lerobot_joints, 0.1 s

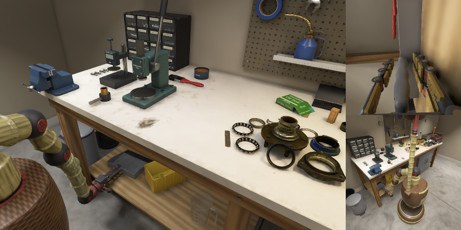R joints -26 109 39 23 20 -78 -93, 658 198 272, 99 10 -8, -8 -1 -100, 44. Torso joints 57. Camera -40 -754 1380, 70 50 -51, 59 -81 1
{"j1.pos": -25.7, "j2.pos": 109.4, "j3.pos": 39.3, "j4.pos": 23.2, "j5.pos": 20.3, "j6.pos": -77.8, "j7.pos": -92.8, "grip.pos": 34, "t1.pos": 56.6}

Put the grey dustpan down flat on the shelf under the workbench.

{"j1.pos": -26.2, "j2.pos": 108.1, "j3.pos": 41.1, "j4.pos": 24.2, "j5.pos": 20.7, "j6.pos": -79.2, "j7.pos": -92.4, "grip.pos": 34, "t1.pos": 56.6}
